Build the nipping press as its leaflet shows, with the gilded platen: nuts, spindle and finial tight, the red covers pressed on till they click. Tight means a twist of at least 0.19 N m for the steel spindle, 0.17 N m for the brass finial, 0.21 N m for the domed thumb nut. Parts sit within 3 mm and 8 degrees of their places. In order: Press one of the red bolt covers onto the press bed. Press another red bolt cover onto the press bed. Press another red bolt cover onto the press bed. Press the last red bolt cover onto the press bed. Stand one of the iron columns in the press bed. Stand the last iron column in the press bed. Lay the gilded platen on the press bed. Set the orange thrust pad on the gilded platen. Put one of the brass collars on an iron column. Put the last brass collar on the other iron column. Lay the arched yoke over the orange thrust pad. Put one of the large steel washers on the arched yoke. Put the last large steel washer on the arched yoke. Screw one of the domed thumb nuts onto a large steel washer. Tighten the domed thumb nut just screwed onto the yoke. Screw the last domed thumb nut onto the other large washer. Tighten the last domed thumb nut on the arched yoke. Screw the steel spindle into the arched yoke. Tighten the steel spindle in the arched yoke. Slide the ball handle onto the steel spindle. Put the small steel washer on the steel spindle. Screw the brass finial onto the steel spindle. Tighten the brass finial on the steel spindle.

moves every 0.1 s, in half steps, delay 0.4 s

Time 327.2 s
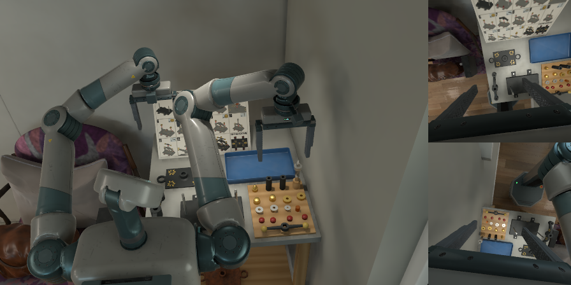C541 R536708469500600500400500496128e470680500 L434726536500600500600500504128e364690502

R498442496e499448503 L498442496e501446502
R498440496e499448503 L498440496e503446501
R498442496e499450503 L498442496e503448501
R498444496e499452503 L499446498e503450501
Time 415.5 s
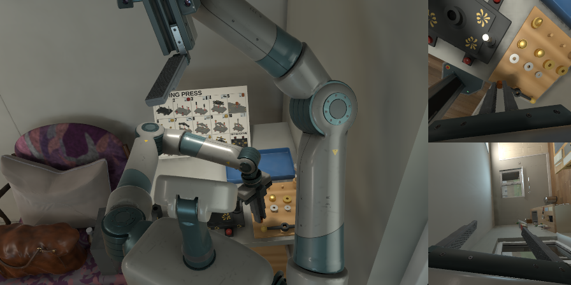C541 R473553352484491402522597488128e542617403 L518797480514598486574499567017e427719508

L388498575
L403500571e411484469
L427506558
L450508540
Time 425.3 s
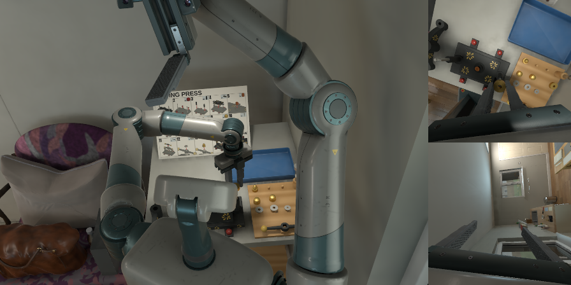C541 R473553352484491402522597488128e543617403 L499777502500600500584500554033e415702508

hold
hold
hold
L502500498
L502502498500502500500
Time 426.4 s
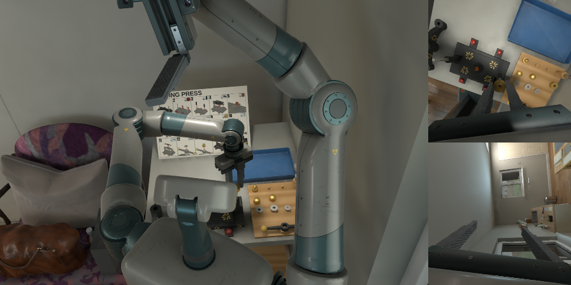C541 R473553352484491402522597488128e543617403 L499778501500600500585500553033e416702508

L499554496
L499552496
L500540498
L502526498
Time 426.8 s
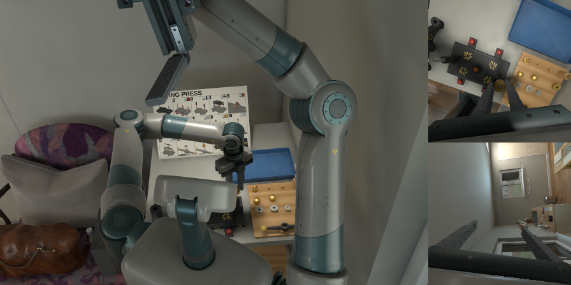C541 R473553352484491402522597488128e543617403 L499783502500600500585500553033e416705508

L502512498
hold
hold
hold
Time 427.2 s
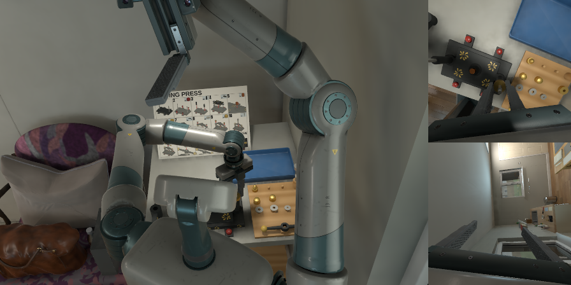C541 R473553353484491402522597488128e543617403 L499791501500600500585500553033e416709508

hold
L502500498500500500510
L502500498500500500509
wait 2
L500486498
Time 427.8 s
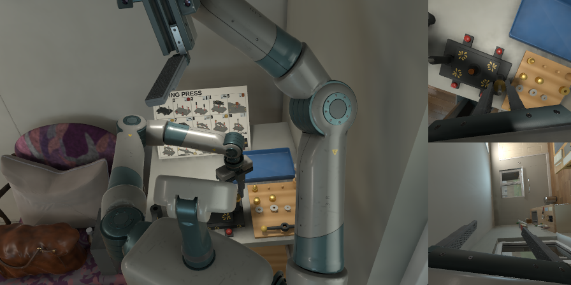C541 R473553352484491402522597488128e543617403 L499792501500600500585500553033e416710508

L502466498502504500500
L510436500502518498500
L525408503503542495500
L553404507505562495500
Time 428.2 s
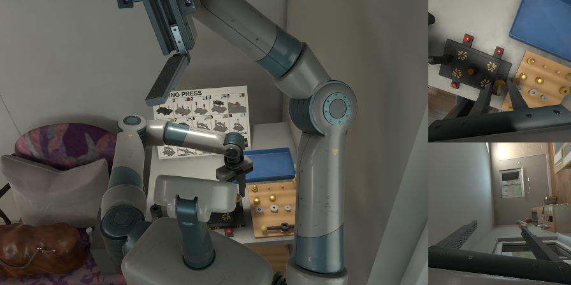C541 R473553352484491402522597488128e543617403 L499792502500600500585500553042e416711508

L587420513507576494500e569458505
L615456521509582494500e595476505
Re500502502 L633492525511586493500e609496502
L637526526511586495500
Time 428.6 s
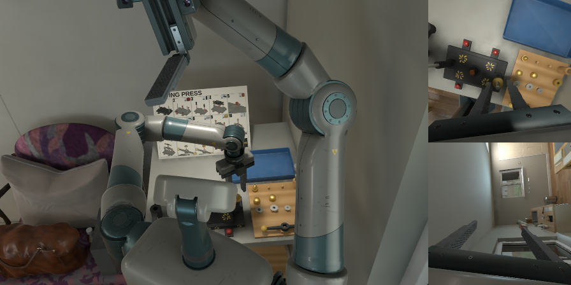C541 R473553352484491402522597488128e543617403 L501783502502600501591498542042e416707508

L635550525513586495500
L629564524513586495500
L626572523515586495500
L622582524518586496500
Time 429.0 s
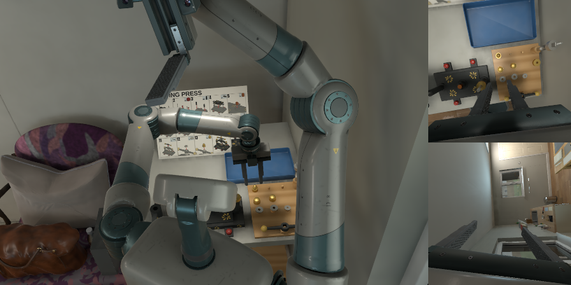C541 R473553352485491402522597488128e543617403 L519776506506600504600494498042e429702509

L622586524518586496500
L614588522518578496500
L605584519516566496500
L584574516514548497500
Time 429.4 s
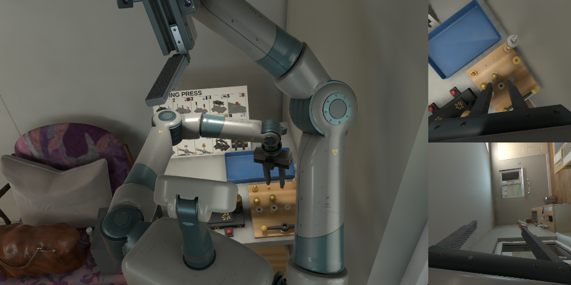C541 R473553352485492402522597488128e542617403 L540786510510599506588494452042e446707507

L560558511
L536538506
L517522502
hold
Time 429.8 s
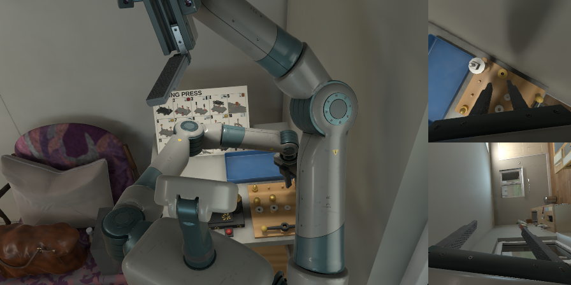C541 R474553352485492402522597488128e542617403 L559801514515599509558498419042e466718502

hold
hold
hold
L502504498
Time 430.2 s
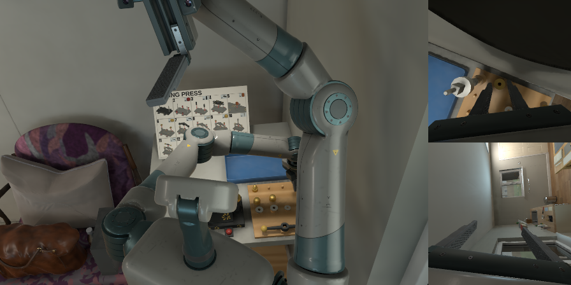C541 R473553352485492402522597488128e542617403 L564806515516598510554500416042e470721499

L502512498
L502518498
L500520498
L500518498
L500516498
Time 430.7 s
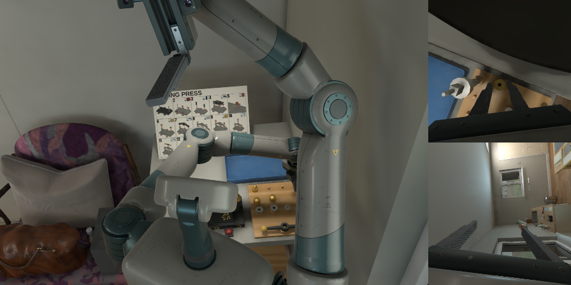C541 R473553352484491402522597488128e542617403 L564807515516598510554500416042e470721499

hold
hold
hold
hold
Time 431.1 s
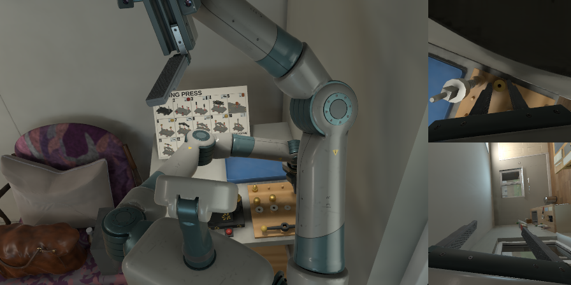C541 R473553352484491402522597488128e542617403 L564810515516598510554500416042e471723499

L499498496500500500460
L499498496500500500460
L500498498500500500460
L500498498500500500490
L494488499500500500490
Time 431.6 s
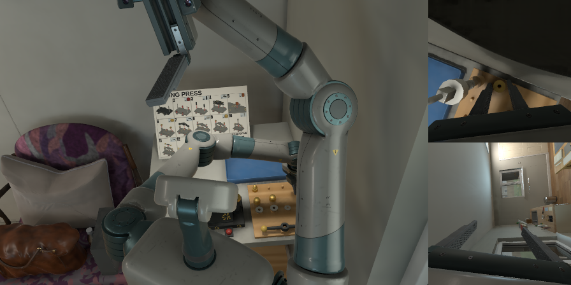C541 R473553352484491402522597488128e542617403 L564811515516598510554500416042e471724499

L484472500500500500490
L460454505
L428442508
L398440511
L378440513
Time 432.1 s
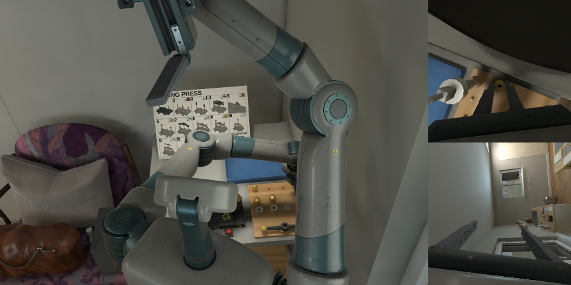C541 R474553352484491402522597488128e542617403 L563811515516598510554500416031e471724499

L365442512
L361446509
L357448504
L356452498e361464511
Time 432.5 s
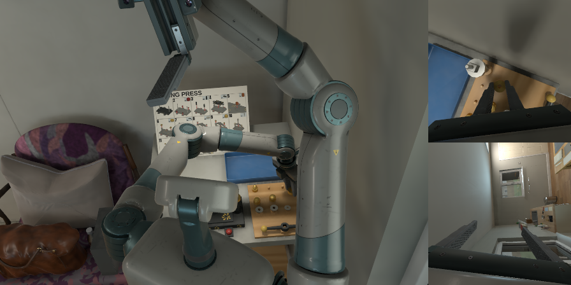C541 R474553352484491402522597488128e542617403 L552802517517598511554500416031e461719503

L355452494e359462503
L356454487
L357456483
L355458477
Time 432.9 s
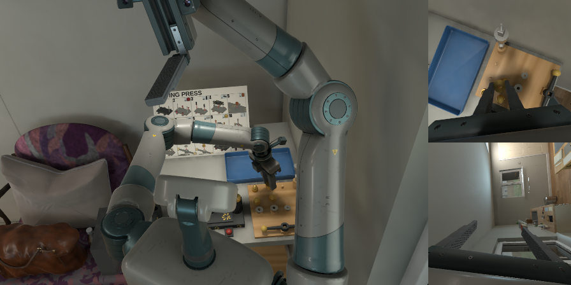C541 R473553353484491402522597488128e542617403 L530794519517598510554500416031e439713508

L357460473
L357462467
L358464462
L359464456500500502500
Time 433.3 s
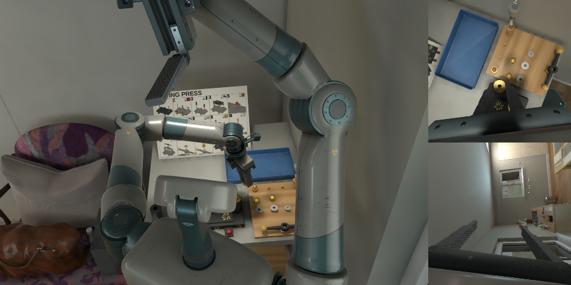C541 R473553352484491402522597488128e542617403 L508787517517598511554500416031e416707508

L360466452
L361470447e365490428
L366474444e371490420
L377478446
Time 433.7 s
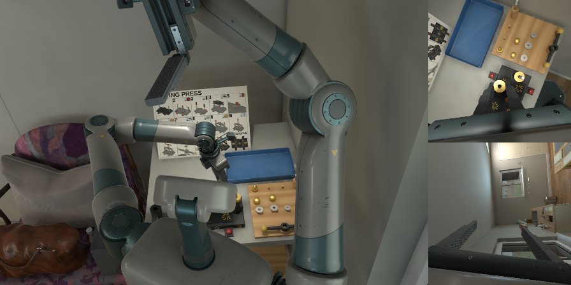C541 R473553352484491402522597488128e543617403 L485781513517598510554500416031e393704502

L399488451
L426498461
L453506476
L477506487
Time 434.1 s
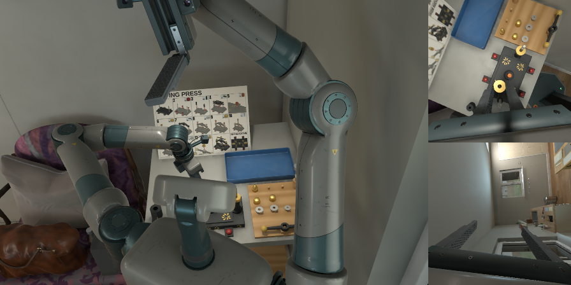C541 R473553352484491402522597488128e543617403 L463777505517598511554500416031e371703491

L490502494
hold
hold
hold
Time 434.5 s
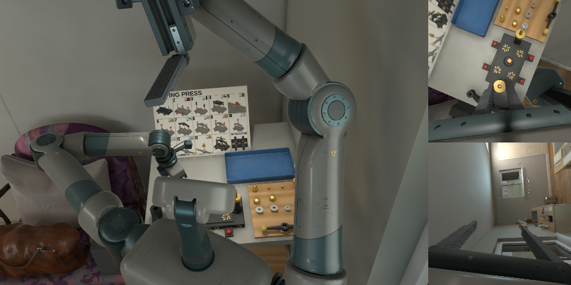C541 R473553352484492402522597488128e543618403 L451777500516598511554500416031e357704481

hold
L501500496
L501502496
L501508496
